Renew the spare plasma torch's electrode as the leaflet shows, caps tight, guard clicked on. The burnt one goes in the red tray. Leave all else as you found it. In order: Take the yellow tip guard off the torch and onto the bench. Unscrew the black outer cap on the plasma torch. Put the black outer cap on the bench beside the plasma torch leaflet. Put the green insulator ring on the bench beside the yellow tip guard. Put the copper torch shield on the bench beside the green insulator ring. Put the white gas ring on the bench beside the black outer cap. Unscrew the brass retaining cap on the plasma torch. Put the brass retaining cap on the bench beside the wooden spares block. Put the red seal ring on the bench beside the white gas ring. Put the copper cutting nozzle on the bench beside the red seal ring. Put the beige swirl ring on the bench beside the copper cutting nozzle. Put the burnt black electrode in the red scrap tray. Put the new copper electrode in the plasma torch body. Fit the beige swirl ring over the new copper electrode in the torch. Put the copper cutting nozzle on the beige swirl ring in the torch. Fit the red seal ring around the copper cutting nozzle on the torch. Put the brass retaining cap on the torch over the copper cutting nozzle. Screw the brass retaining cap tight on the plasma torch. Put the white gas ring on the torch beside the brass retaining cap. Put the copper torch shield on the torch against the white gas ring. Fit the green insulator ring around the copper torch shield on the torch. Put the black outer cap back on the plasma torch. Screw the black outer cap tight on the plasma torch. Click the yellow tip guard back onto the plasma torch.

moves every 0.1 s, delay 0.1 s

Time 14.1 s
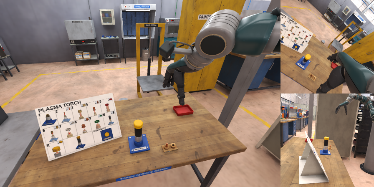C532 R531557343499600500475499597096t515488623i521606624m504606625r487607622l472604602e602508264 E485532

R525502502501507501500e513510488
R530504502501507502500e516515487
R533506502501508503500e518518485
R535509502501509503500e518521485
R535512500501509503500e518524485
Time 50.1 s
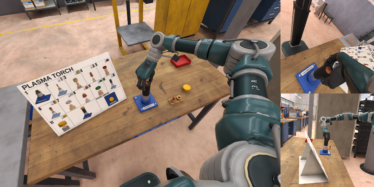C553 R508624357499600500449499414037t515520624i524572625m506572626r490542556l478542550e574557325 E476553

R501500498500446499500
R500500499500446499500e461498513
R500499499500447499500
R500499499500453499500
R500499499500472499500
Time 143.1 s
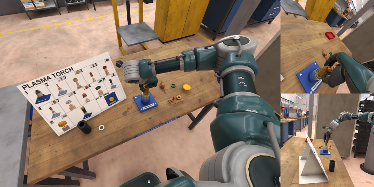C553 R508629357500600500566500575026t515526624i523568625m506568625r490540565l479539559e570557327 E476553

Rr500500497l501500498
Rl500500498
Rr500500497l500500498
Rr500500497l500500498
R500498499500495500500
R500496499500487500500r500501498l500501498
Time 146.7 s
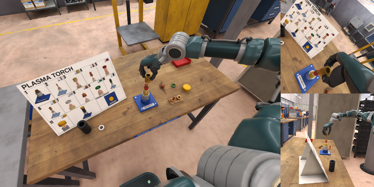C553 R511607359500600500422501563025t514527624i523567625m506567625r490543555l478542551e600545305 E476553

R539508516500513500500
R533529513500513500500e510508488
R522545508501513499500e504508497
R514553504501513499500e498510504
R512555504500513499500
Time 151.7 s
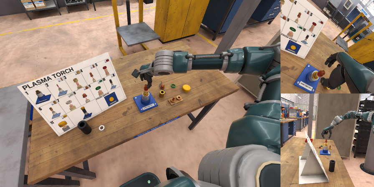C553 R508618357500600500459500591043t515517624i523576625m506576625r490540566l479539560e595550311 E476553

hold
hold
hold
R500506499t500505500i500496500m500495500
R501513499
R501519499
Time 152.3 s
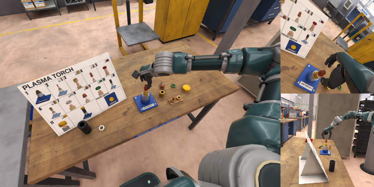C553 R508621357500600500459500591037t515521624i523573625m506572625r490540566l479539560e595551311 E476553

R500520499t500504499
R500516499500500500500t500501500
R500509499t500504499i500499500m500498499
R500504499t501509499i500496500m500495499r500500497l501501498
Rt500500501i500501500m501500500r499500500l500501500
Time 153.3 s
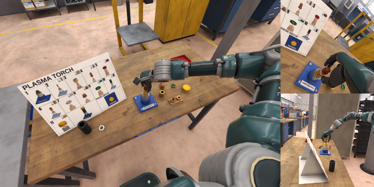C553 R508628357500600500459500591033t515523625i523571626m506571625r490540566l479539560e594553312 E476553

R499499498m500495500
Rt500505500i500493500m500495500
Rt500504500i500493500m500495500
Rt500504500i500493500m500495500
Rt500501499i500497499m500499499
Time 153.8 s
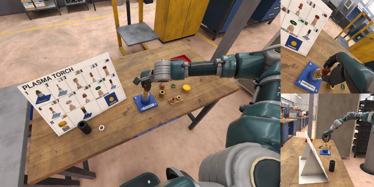C553 R508628357500600500459500591019t515529625i524562626m506564626r490540566l479539560e594553312 E476553

Rt500506498i499497498m500498499r500500499l500500499
Rt500508498r500500497l500500497
hold
Rr500500497
Rt501506499i500496499m500497499r500500497l501501498
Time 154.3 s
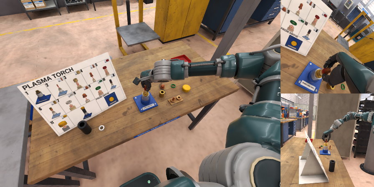C553 R508628357500600500459500591018t515530624i524562625m506563626r490540563l478539557e594553312 E476553

hold
hold
Rr500501498l500500499
R499495499
R499489499
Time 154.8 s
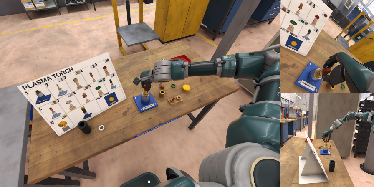C553 R508627357500600500459501591017t515530625i524561625m506563626r490541560l479540555e594553312 E476553

R499481499
R500474498
R498470497e503489496
R494469495
R486473488
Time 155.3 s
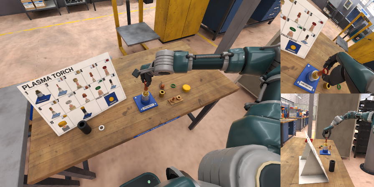C553 R507616357500600500459500591017t515530625i524561625m506563626r490541560l479540555e595550310 E476553

R475481479
R467497473
R465517472
R467532473e470508523
R470538475e468513522
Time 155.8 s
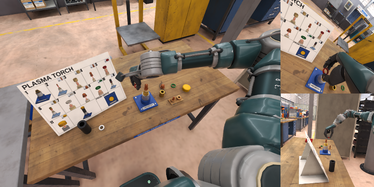C553 R492616345501600500459501591017t515530625i524561625m506563626r490541560l479540555e584548320 E476553

R471539475e466517521
R472540475
R471541475
R471541476e460526514
R471540476
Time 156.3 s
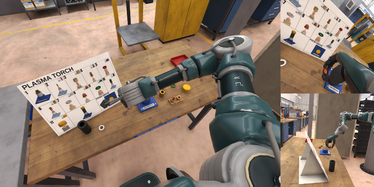C553 R478637333500600499459501591017t515530625i524561625m506563626r490541560l479540555e564560329 E476553

R472540476
R473538476
R476534479e467528500
R481528483t502506498e473522498
R487522488e483516498
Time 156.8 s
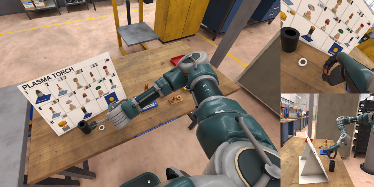C553 R465656322500600499459501591017t515530625i524561625m506563626r490541560l479540555e546575331 E476553

R493515493
R497508497
hold
hold
hold
R499500499
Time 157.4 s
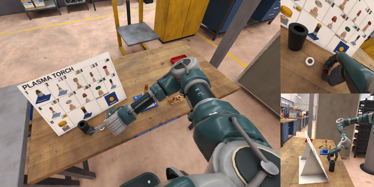C553 R463660321500600499459501591017t516530624i524561625m506563625r490541560l479540555e543578330 E476553

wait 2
Rt500503500i499498500m500499500
Rt500501500i500501500m500500501
Rt500499500m500501500
R500500499501500500500t500499500i500502500m500502500
Rt500498500i500502500m500503500
Rt500497500i500503500m500504500
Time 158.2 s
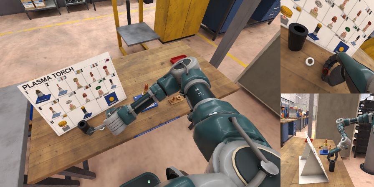C553 R463660321500600500459500591021t516528625i524563626m506564626r490541560l479540555e543578330 E476553

Rt499492500i500509500m500507500r500500502l500500502
Rt499491500i500508500r500500503
Rt499491500r499500503l500500503
Rr499500503
Rl500500502
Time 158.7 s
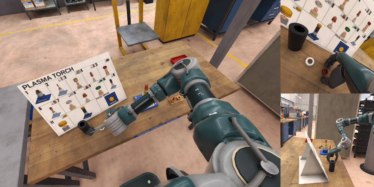C553 R463660321500600500459500591037t515520624i524572626m506571626r490541562l478540557e543578330 E476553

Rt500501500r500500502
Rt500503500r500500502
Rm500501499l501499501
Rt500503500r500499501
hold
R499495499t500502500
R499488499m500500501
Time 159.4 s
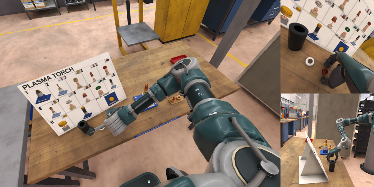C553 R463660321500600500459500591036t515521625i524572626m506572625r490540566l479539559e543578330 E476553

R502479501
R508472505t500501500e514480504
R516466511e524472504
R524463518e534468501
R529462523
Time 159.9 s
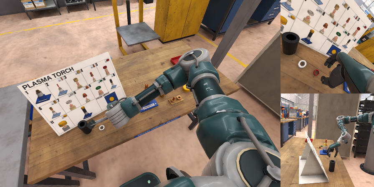C553 R470645325500600500459500591035t515522625i524572626m506572626r490540566l479539559e552567332 E476553

R531462525
R532462525
R531461524
R531461524
R531461524e541475478
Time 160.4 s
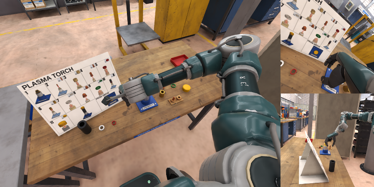C553 R486625339500600500459500591035t515522625i524572626m506572626r490540566l479539559e576553325 E476553

R532463526
R533466527
R534478527
R534493526
R527507521
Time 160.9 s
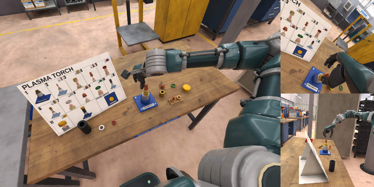C553 R501612352500600500459500591035t515522625i524572626m506572626r490540566l479539559e591547315 E476553

R517515512
R507515505
R502509501500500500500
hold
hold
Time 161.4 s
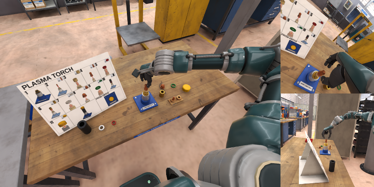C553 R508617357500600500459500591035t515522625i524572626m506572626r490540566l479539559e596550310 E476553

hold
hold
R500505499t500503500i500497500m500497500
R500510499t500504499i499497499m500497499e499499501
R500514499t500502500i500497500m500497500
R500514500t500503499i500498499m500498499
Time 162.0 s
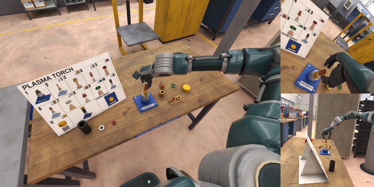C553 R508621357500600500459500591030t515525624i524569625m506570625r490540566l479539559e595551311 E476553

R500512499t500504500i500498500m500498500r500500497l500500498
R500507499t499500500i499500500m501500500r500500501l500500501
Ri500501500m500501500r500500501l500500501
Ri500501500m500501500
hold
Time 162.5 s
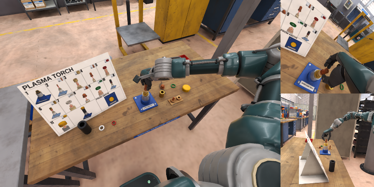C553 R508625357500600500459500591028t515525624i524569625m506569625r490540566l479539560e594552311 E476553

Rt500499500
Rt500502500i500499500m500498500
Rt500505500i500496500m500495500
hold
Rt500504500i500496500m500495500
Rt500503500i500496500m500495500
Rt500503500i500496500m500495500
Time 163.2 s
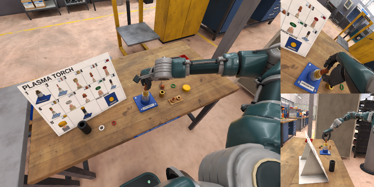C553 R508625357500600500459500591019t515530624i524564625m506563625r490540566l479539560e594552311 E476553

Rt500503500i500496500m500495500
Rt500504500i500496500m500495500
Rt500499500i500496500m500499500
Ri500496500m500501500
Ri500495500
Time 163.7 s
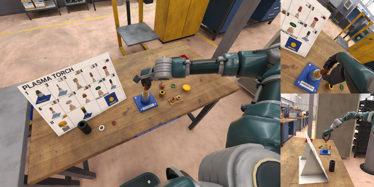C553 R508625357500600500459500591012t515531625i524559625m506559626r490540566l479539560e594552311 E476553

Rt500506499i500500499m500497499r500500499l500500499
Rt501510498i499500499m500495498r500500497l501500497
Rt501508499m500496499
Rt501505499r500500497
Rt500505499i500497500r500500497l500500498
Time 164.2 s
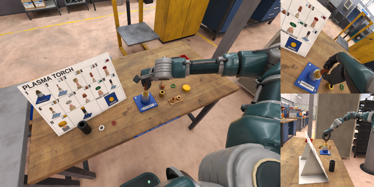C553 R508625357500600500459500591011t515533625i523559625m507559626r490540564l479539557e594552311 E476553

Rt500506498i500497499m500496498l500500498
Rr500501497l500500498
Rl500501498
Rr500501498
R499493498r500501498
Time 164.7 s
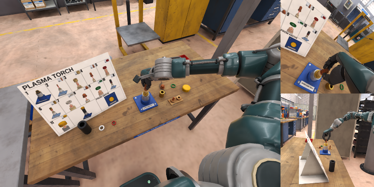C553 R508625357500600500459500591010t515533624i524558625m507558625r490541560l478540554e594552311 E476553

R499485498
R498476498
R495472495
R485474488
R475481480
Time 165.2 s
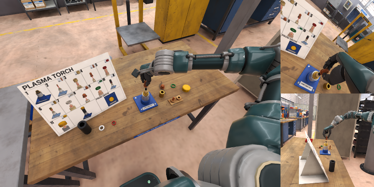C553 R505615355500600500459500591010t515533624i524558625m507558625r490541558l478540554e595549311 E476553

R467499475e477494519
R466517474
R469533476
R474542479t500507498r500501499l500501499
R477545480
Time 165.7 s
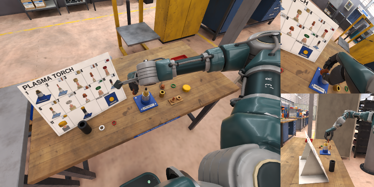C553 R490624344500600500459500591010t515533624i524558625m507558625r490542558l478540554e581552322 E476553

R478545481e469525515
R477545481e468525514
R476544481m499495498e468526512
R478541482t500507498l501500499e470529508
R482535485t500508498e474524505
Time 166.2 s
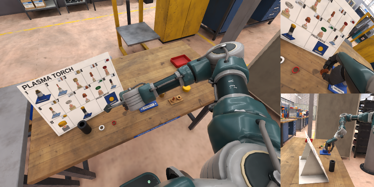C553 R479647335500600500459500591010t515533624i524558625m506558625r490542558l478541553e564565329 E476553

R487527488r500501499
R491519492i499497499
R495511496r499501499l500501499
R498505498
hold
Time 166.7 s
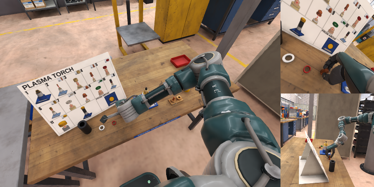C553 R475656332500600500459500591010t515533624i523558625m506558625r490543557l478542551e558572329 E476553

R500500498
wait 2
R500500499
Rt499506498i500498499m500496498
Rt500502500i500499500m500499500
Rt500499500i500501500m500501500
Rt500499500m500501500
Rt500498500i500502500m500502500
Rt500498500i500503500m500503500
Rt500495500i500506500m500508500r500499501l500499501
Rt500493500i500509500m500510500r500500502l500500503
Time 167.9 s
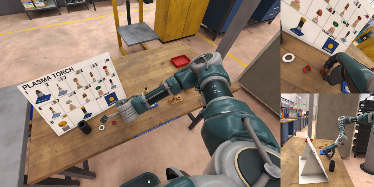C553 R475656332500600500459500591015t515531624i524561625m506560625r489543556l478542551e558572329 E476553

Rr500499503l500499504
Rt500496500r500498507l501498506
hold
Rr500500503l500499502
Rr500500502l500500502
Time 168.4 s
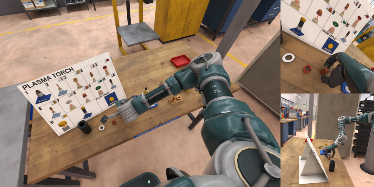C553 R475656332500600500459500591031t515524624i524570625m506570625r490541564l479540558e558572329 E476553

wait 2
R499499499r500499501l501499501
R499497499
R500492499
R500485498
R500476499
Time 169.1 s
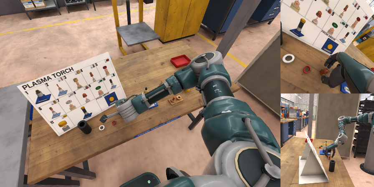C553 R475653331500600500459500591032t515523624i524570625m506570625r490540566l479539560e559570329 E476553

R502468501e508481501
R511465508e518475498
R520465514e529472494
R527464519
R529463521
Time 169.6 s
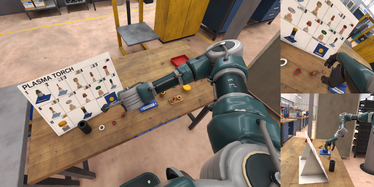C553 R481638336500600500459500591032t515523624i524570625m506570625r490540566l479539560e566560329 E476553

R530462523
R530463522
R532467524
R533474525e532489476
R533489525e528494478
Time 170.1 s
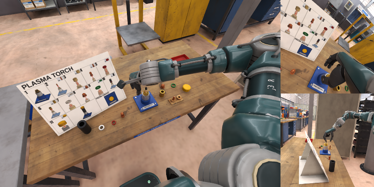C553 R498619350500600500459500591032t515523624i524570625m506570625r490540566l479539560e589549316 E476553

R529503521e520499483
R520513514e511505490
R511516507
R504511502
R501505500
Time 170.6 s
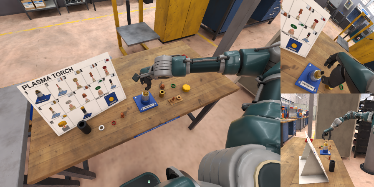C553 R508624357500600500459500591032t515523624i524570625m506570625r490540566l479539560e594551311 E476553

hold
hold
hold
R499505499
R500511499
R500516498
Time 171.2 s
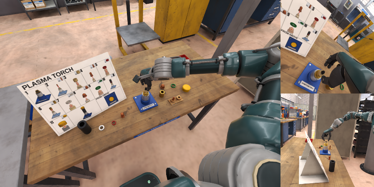C553 R508626357500600500459500591032t515523624i524570625m506570625r490540566l479539560e594552312 E476553

R500517498
R500513499
R500508499
hold
hold
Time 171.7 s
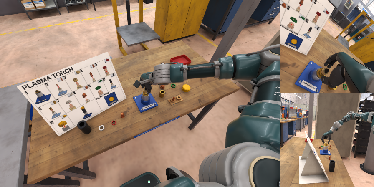C553 R508632357500600500459500591032t515523624i524570625m506570625r490540566l479539560e593554312 E476553

hold
Rt500505500i500496501m500495500
hold
Rt500505500i500495500m500495500
Rt500505500i500493500m500495500
Rt500505500i500493500m500495500
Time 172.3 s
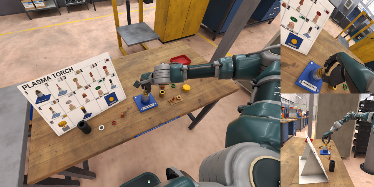C553 R508632357500600500459500591022t515528624i524565626m506565625r490540566l479539560e593554313 E476553

Ri500494500m500495500
Rt500499500i500499500m500494500
Rt500504499i499496499m500499499
Rt501509497i499495498m500498498r500500498l500501498
Rr500500497l501500497
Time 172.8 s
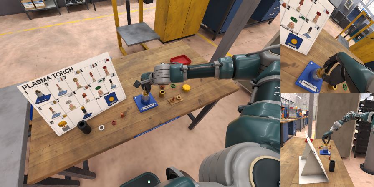C553 R508632357500600500459500591017t515529625i524561626m506561626r490540566l479539560e593554313 E476553

Rt501509498
Rm500497499r500500497l501500497
Ri499494499r500500497
Rl500500497
Rr500501498l500501498
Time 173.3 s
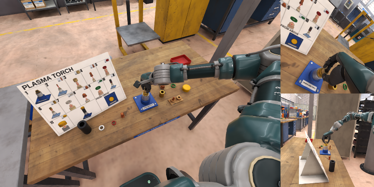C553 R508632357500600500459500591015t515531624i524561626m506561625r490540561l479539555e593554313 E476553

R499496499r500501498
R499489499t501509498l500501499
R499481498i499494498r500501498l500501499
R499473498m500496499l500501499
R496469497l500501499
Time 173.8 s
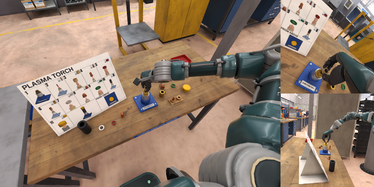C553 R508627357500600500459500591015t515531625i524560626m506561625r490541558l478541553e594553312 E476553

R491469495r500501499l500501499e499489500
R480477491e489489509
R466487485t502510497r500501499e477491519
R461505482l500500499
R466526485
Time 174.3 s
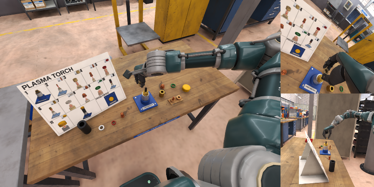C553 R496617352500600500459500591015t515531624i524560626m506561626r490542557l478542552e587548318 E476553

R476542488m500496498r500501499
R483550491
R486552492501500500500e477525512
R486552493e475525511
R486549493e478527508
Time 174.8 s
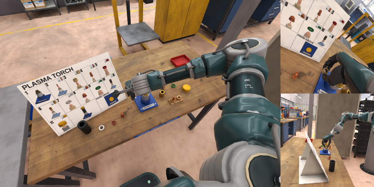C553 R487639348500600500459500591015t515531624i524560626m506561625r490543556l478542551e576557324 E476553

R488545494e481527505
R491536495e484522503
R493527496e488516502
R496517496e491511501
R498509497
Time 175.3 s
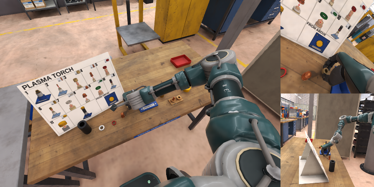C553 R482659346500600500459500591015t515531624i524560626m506561625r490543556l478542551e565570327 E476553

R499502499
hold
hold
hold
Rt501505499i499497499m500498499
Rt499500500i500499500m500499500
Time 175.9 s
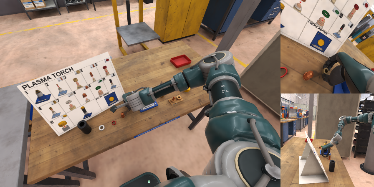C553 R482659346500600500459500591015t515530624i524560626m506561625r490543556l478542551e565570327 E476553

Rt500499500i500501500m500501500
Rt500499500i500502500m500502500
Rt500498500i500503500m500503500
Rt500497500i500503500m500503500
Rt500493500i500510500m500508500r500498503l501498502
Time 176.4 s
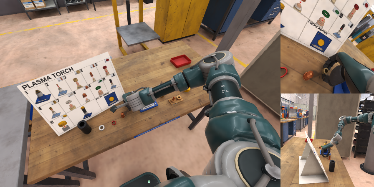C553 R482660346500600500459500591020t515528625i524563626m506563625r490543556l478542551e565570327 E476553

Rt500495500i499508499r500499503l501498503
Rr500498507l501498506
hold
Rr500500504
Rr500500502l500500502
